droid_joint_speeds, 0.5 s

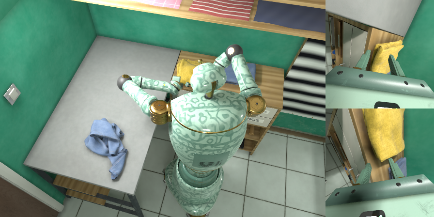R joints 121 -6 -128 126 -158 105 30, 432 -40 83, 72 -17 -68, 65 -17 74, 50. L joints 92 42 -108 137 47 -93 32, 469 110 84, 71 -19 -68, 66 -16 73, 52. Torso joints 260. Base. Camera -633 245 1501, 54 -1 -84, -6 -100 -2

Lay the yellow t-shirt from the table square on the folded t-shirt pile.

[-0.06, 0.01, -0.14, -0.12, -0.12, -0.08, 0.01, 0.63, -0.09, -0.07, -0.01, -0.19, -0.20, 0.09, -0.01, 0.63, 0.000, 0.000, 0.000, 0.000]
